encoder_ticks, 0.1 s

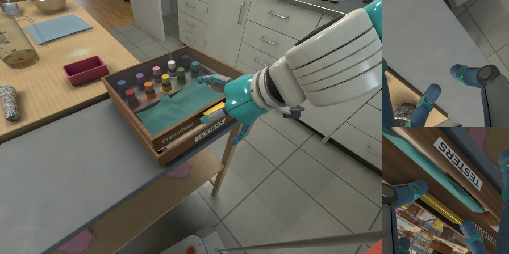R joints 45 56 -92 131 4 -69 3, 346 -196 965, 58 16 -80, -23 97 3, 54, tips 0 -34 123, 75 0 122, 0 33 123, -75 0 122. L joints 75 65 -69 136 -90 87 -77, 314 210 1159, 0 0 -100, -96 -28 0, 20, tips 0 17 123, 90 0 114, 0 -16 123, -96 0 108. Torso joints 643. Base. Head -26 52. Camera 144 -33 1231, 56 -27 -78, -44 -90 0
2557,2686,998,3543,2090,1259,2086,54,0,-34,123,75,0,122,0,33,123,-75,0,122,2897,2784,1263,3591,1028,3036,1169,20,0,17,123,90,0,114,0,-16,123,-96,0,108,643,0,0,2048,1754,2635

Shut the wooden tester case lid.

2547,2685,996,3532,2075,1273,2091,39,0,-19,118,75,0,122,0,5,110,-75,0,122,2898,2783,1263,3592,1028,3036,1169,19,0,17,123,94,0,110,0,-17,123,-96,0,108,643,0,0,2048,1754,2634
